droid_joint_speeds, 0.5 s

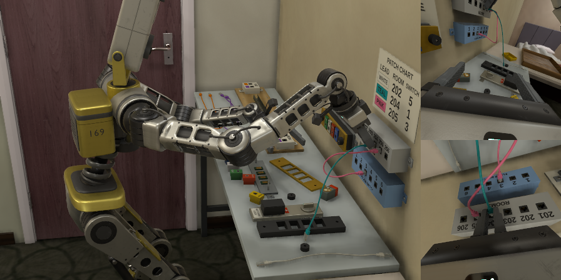R joints 91 55 -52 60 60 -91 8, 585 -520 286, 53 -16 -83, 23 97 -4, 13. L joints 52 -3 -49 69 -87 43 -53, 504 -220 156, 10 -98 -15, -100 -10 0, 110. Torso joints 336. Base. Camera -308 -1661 939, 32 85 -42, 93 -36 0

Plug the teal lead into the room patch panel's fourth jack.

[0.04, -0.10, 0.00, -0.24, -0.01, 0.07, -0.10, 0.92, 0.00, -0.01, 0.01, -0.03, 0.01, 0.01, -0.02, 0.00, 0.000, -0.001, 0.000, 0.000]
